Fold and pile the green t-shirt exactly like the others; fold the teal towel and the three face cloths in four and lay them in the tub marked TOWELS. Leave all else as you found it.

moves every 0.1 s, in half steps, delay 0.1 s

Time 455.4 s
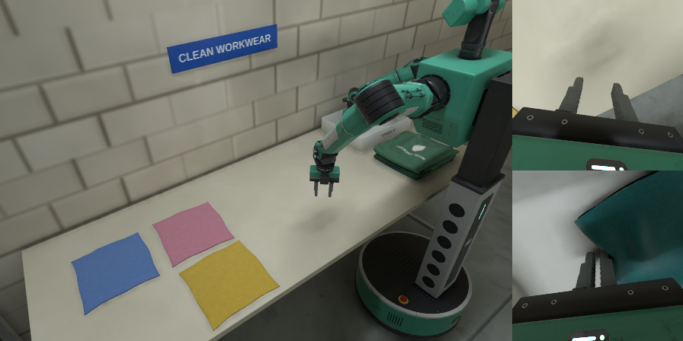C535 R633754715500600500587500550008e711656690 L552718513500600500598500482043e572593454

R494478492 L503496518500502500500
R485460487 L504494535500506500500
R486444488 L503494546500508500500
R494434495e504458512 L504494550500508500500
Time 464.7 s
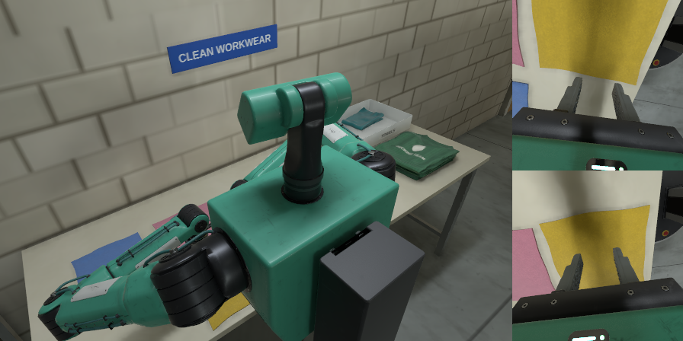C535 R479721456500600500558500418046e546643513 L441721429499600500558500419046e375677364

R496570495 L496570498500502500500
R496574495 L496574498
R499572496 L498574497
R500564497501502502500 L499564496
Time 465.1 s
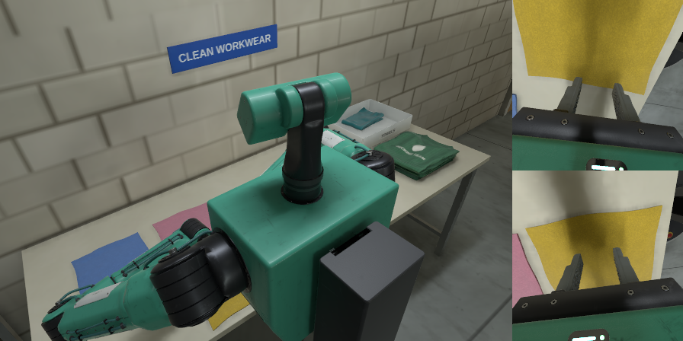C535 R478736455501600500558500418046e544652511 L440736429500600500557500418046e377681361

R500550497e495526491 L500550497502500499500
R500528497e496512495 L500528497
R500508500498500501500e499502498
L502500499
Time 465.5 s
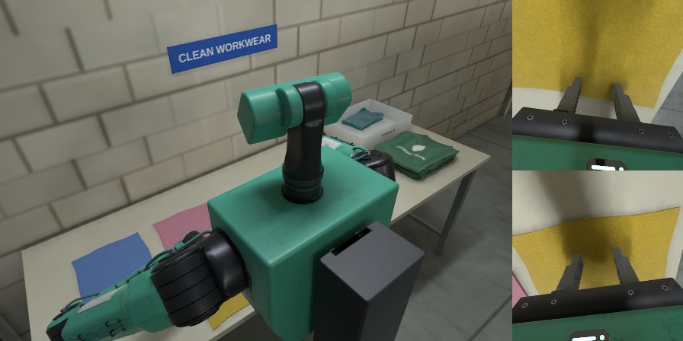C535 R478747455500600500557500418046e543658509 L440747428500600500557500418046e379684358

R502498499
hold
hold
R500498497
R499498496 L499498498
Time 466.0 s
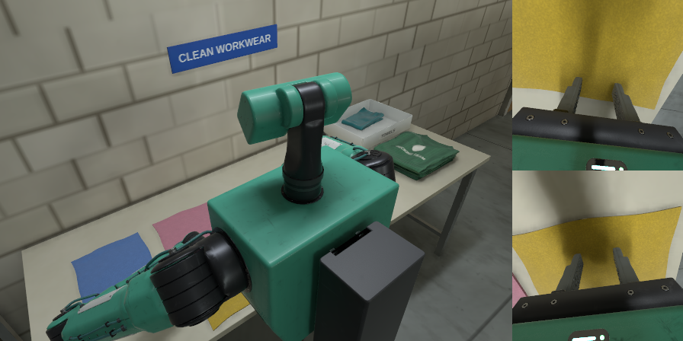C535 R477747455500600500557500418046e543658509 L440747428500600500557500418046e379685358

hold
hold
hold
R502508506500502500500 L501508507500502500500
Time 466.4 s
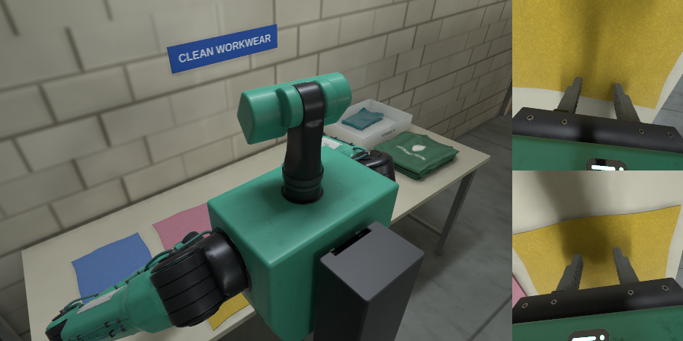C535 R477747454500600500557500418046e543658509 L440747428500600500557500418046e379684358

R503518513500504500500 L499518516500504500500
R503524513500504500500 L498522517500506500500
R501522512500504500500 L498522514
R502520506 L499520508
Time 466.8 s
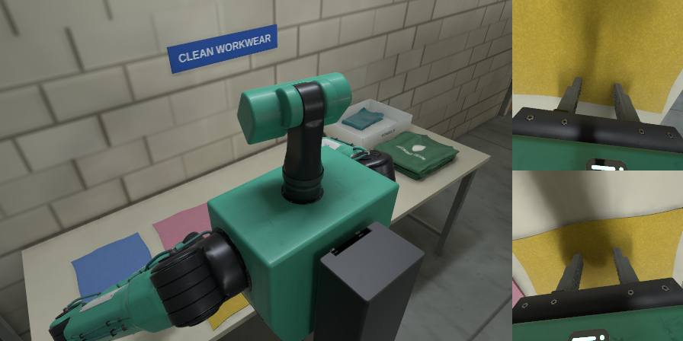C535 R477751456500600499555500417046e544660509 L439751431500600500555500417046e380685360

R502518503 L501518504
R501514502 L501512502
R502508499 L502508499500502500500
R502506499 L502508499
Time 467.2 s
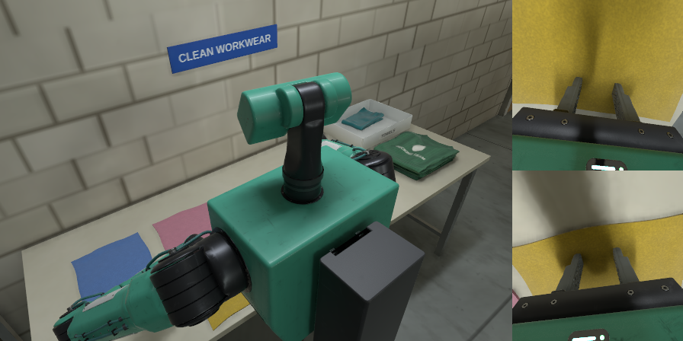C535 R477755458500600499555500416046e545662508 L439754433500600500555500416046e381687360

hold
hold
R502504499500502500497 L500508497500500500497
hold
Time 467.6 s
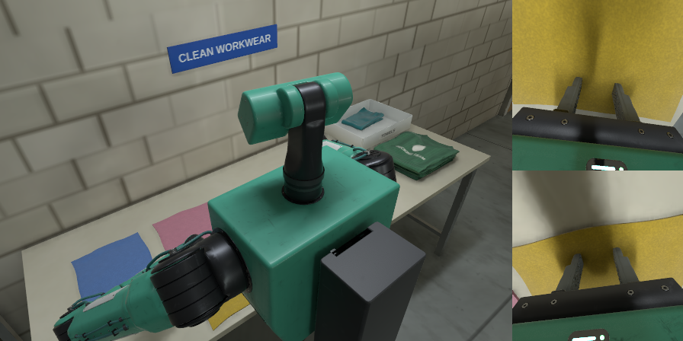C535 R477755458500600500555500416046e545662508 L439754433500600500554500416046e381687361

R502504499500500500497 L500508497500500500497
hold
R502504499500500500497 L500508497497500500497
hold
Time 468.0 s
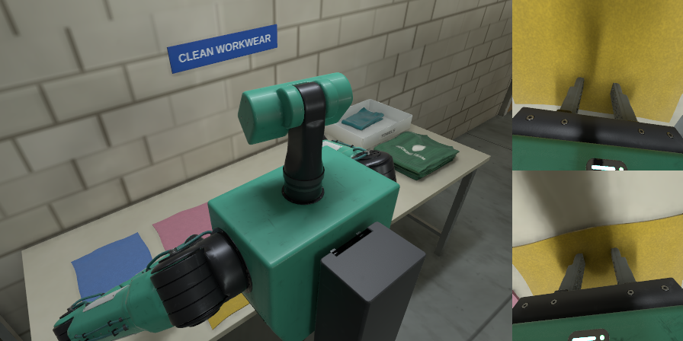C535 R477755458500600500554500416041e545662508 L439754433500600501554501416041e381687360

R502504499500500500497 L500508497500500500497
hold
R502504499500500500497 L502508496500500500497
hold
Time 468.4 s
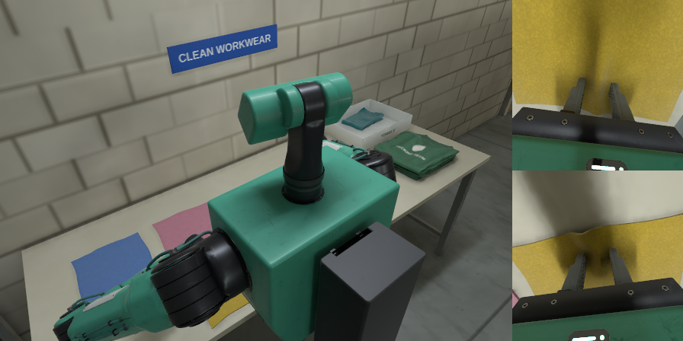C535 R477755458499600500554500416035e544662508 L439754433500600501554501416036e381687360

R503504500500500500497 L502508496497500500497
hold
R503504500499500498497 L499508496500500500497
L501508494500500500500
